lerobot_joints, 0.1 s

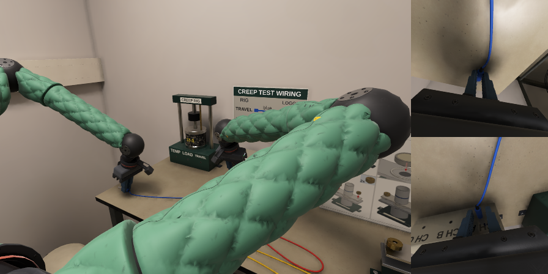R joints 118 41 -123 104 -93 63 -111, 852 -218 932, 34 -4 -94, 12 99 0, 28. L joints 126 31 -131 125 100 -77 166, 616 161 899, 2 34 -94, -100 7 0, 13. Torso joints 545. Base. Camera 22 -505 1388, 84 42 -33, 44 -90 -4
{"right_j1.pos": 117.7, "right_j2.pos": 41.1, "right_j3.pos": -123.0, "right_j4.pos": 103.7, "right_j5.pos": -92.6, "right_j6.pos": 63.4, "right_j7.pos": -111.4, "right_grip.pos": 25, "left_j1.pos": 126.2, "left_j2.pos": 31.4, "left_j3.pos": -131.1, "left_j4.pos": 124.5, "left_j5.pos": 100.4, "left_j6.pos": -77.2, "left_j7.pos": 165.5, "left_grip.pos": 11, "t1.pos": 545.1, "forward.pos": 0.0, "left.pos": 0.0, "turn_left.pos": 0.0}

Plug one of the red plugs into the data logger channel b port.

{"right_j1.pos": 119.6, "right_j2.pos": 42.9, "right_j3.pos": -121.9, "right_j4.pos": 105.8, "right_j5.pos": -91.4, "right_j6.pos": 64.4, "right_j7.pos": -114.6, "right_grip.pos": 25, "left_j1.pos": 128.3, "left_j2.pos": 32.1, "left_j3.pos": -129.3, "left_j4.pos": 124.9, "left_j5.pos": 100.8, "left_j6.pos": -78.6, "left_j7.pos": 159.0, "left_grip.pos": 0, "t1.pos": 544.9, "forward.pos": 0.0, "left.pos": -0.1, "turn_left.pos": 0.0}
